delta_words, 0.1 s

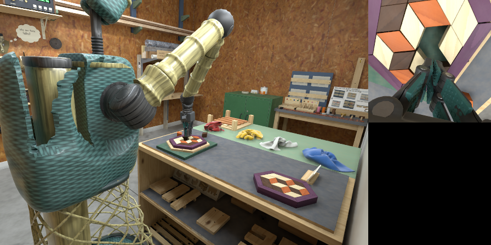R 43 422 1259, 7 99 8, -83 2 56, 3. Base. Camera 508, 1 27 96, 100 -4 0

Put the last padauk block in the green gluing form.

R right 26 down 4 away 6 tipaway 0 open 3 B500500500
